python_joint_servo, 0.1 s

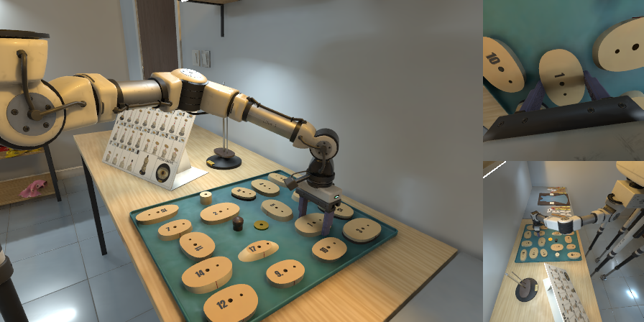R joints -26 91 108 80 -94 -72 -53, 808 -131 16, 0 0 -100, 1 100 0, 71. Torso joints 676. Base. Camera 280 -532 447, 54 76 -37, 82 -57 2
arm.servo_j([-0.448, 1.580, 1.894, 1.405, -1.638, -1.256, -0.931])
arm.gripper.move(0.071)
torso.move(0.676)
base.move(0.000, 0.000, 0.000)

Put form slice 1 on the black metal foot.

arm.servo_j([-0.454, 1.588, 1.882, 1.415, -1.644, -1.266, -0.929])
arm.gripper.move(0.067)
